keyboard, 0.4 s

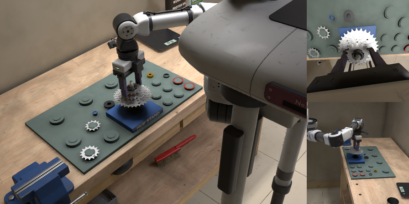R -113 707 989, 0 100 -1, 57 1 82, 67. Base. Camera 840, -3 62 79, 100 6 0

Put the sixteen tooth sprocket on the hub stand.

> z10
